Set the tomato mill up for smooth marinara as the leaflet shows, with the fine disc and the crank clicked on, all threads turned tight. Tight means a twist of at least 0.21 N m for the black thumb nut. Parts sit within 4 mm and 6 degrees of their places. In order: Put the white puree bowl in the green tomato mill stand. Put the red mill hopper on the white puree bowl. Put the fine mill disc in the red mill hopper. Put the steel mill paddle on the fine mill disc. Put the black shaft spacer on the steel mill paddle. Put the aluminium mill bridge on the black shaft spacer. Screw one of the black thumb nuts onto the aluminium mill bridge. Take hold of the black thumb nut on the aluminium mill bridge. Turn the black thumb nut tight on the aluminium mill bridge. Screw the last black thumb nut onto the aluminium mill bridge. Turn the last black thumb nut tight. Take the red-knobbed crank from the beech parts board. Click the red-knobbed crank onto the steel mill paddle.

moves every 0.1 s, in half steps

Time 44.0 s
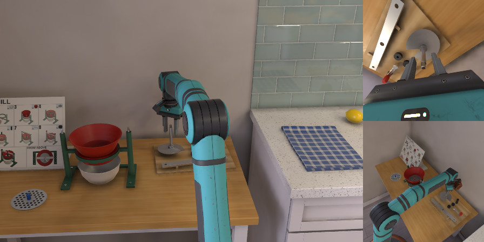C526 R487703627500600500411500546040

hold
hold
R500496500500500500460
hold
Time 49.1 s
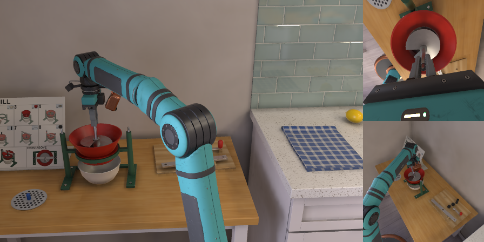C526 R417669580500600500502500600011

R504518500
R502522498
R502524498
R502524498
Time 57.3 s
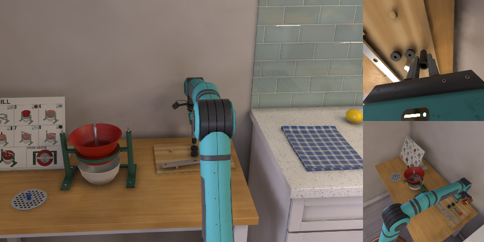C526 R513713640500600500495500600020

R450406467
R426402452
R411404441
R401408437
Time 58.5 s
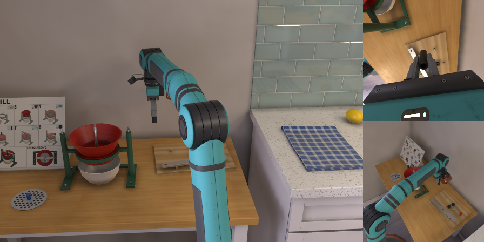C526 R468673612500600500495500600020

R388436428
R388436426
R386438426
R386442424
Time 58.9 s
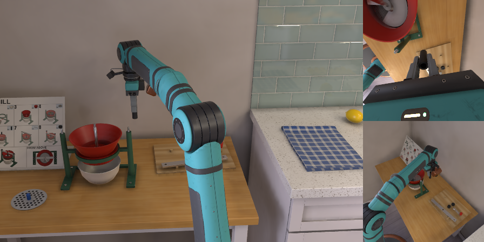C526 R450663601501600500495500600020

R386444424
R384450424
R386452424
R392466430
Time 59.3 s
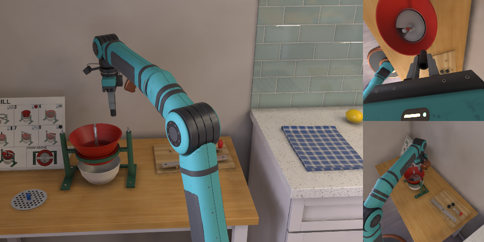C526 R431655589501600500495500600020

R403480437
R430502452
R456518470
R481524485
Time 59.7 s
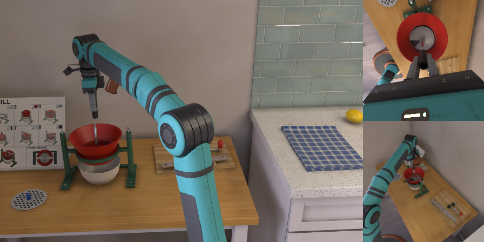C526 R418654580501600500495500600020

R494520494
hold
R504504498
hold
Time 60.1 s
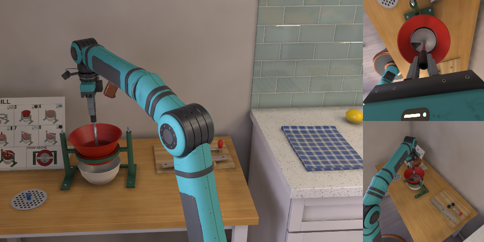C526 R417657580500600500495500600020

hold
hold
R502496498
hold
R504496498
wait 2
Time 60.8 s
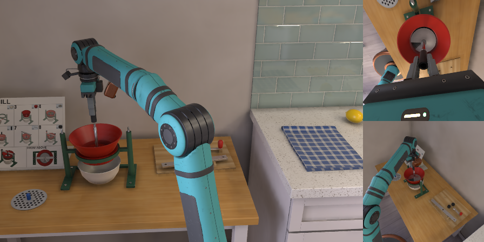C526 R417657580500600500495500600020

R504502498
R504510498
R504516498
R504520498
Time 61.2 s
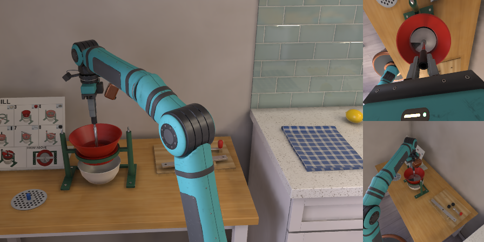C526 R417659580500600500495500600020

R502522498
R502522498
R502518498
R502514498
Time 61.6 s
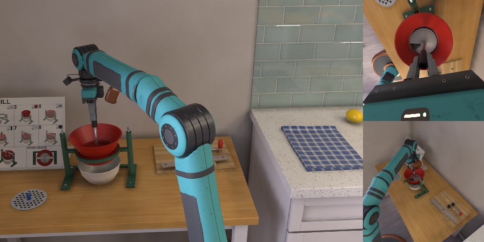C526 R417663580500600500495500600020

hold
hold
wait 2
R504508498
R504522498
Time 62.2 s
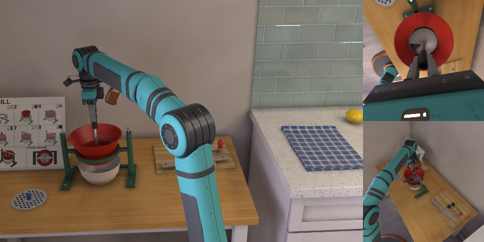C526 R417664580500600500495500600020

R502544498
R502562500
R502576500
R502578498
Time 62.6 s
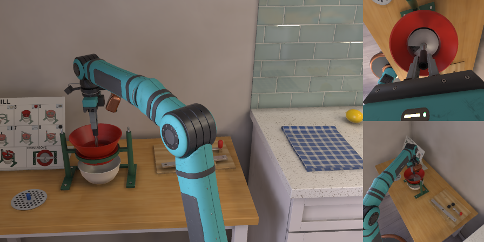C526 R417673580500600500495500600020

R502570498
R502556498
R502540498
R502524498
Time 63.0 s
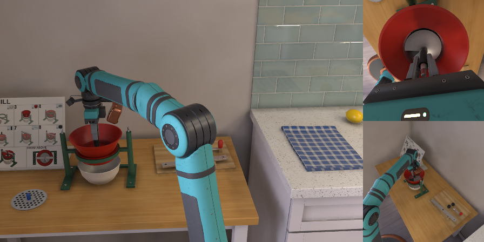C526 R417684580500600500495500600020

R502512498
hold
hold
hold
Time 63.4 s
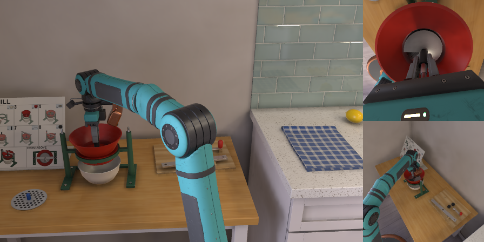C526 R417685580500600500495500600020

R502496498500500500520
hold
hold
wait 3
R502486498
